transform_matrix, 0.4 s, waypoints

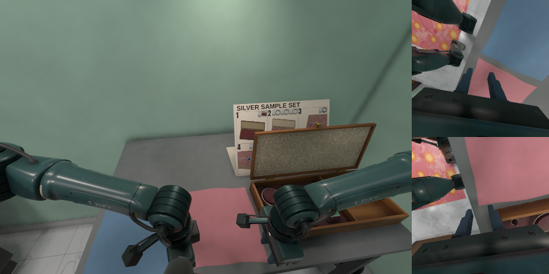R 265 -198 68, -1 0 -100, 100 -2 -1, 35. L 276 27 92, -1 0 -100, 98 20 -1, 35. Base. Head -8 37. Camera 116 -11 571, 79 -11 -61, -13 -99 0
right matrix: 0.023 1.000 -0.006 0.265 1.000 -0.023 0.003 -0.198 0.003 -0.006 -1.000 0.068; gripper: 0.035
left matrix: -0.202 0.979 -0.007 0.276 0.979 0.202 0.001 0.027 0.002 -0.007 -1.000 0.092; gripper: 0.035
base: 0.000 0.000 0.000
head: -0.133 0.650

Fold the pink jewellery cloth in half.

right matrix: 0.023 1.000 -0.003 0.264 1.000 -0.023 0.004 -0.199 0.004 -0.004 -1.000 0.065
left matrix: 0.036 0.999 -0.007 0.270 0.999 -0.036 -0.005 0.013 -0.005 -0.007 -1.000 0.068
